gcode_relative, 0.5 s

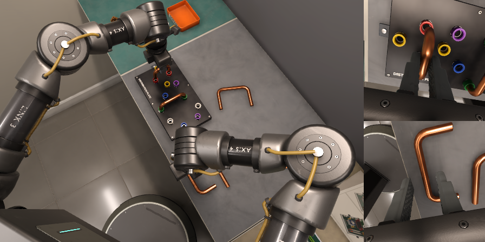R 390 -65 941, 2 2 -100, 84 -54 0, 32. L 675 186 952, 0 -2 -100, -55 -84 2, 13. Base. Camera 271 -113 1745, 30 16 -94, 44 -90 -2

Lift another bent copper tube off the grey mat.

T1 G91 G1 X-2.5 Y-0.1 Z-2.7 A-0.8 B0.6 C-0.9 S31.8
T2 G91 G1 X0.5 Y0.7 Z-7.2 A0.3 B-0.1 C0.0 S0.0
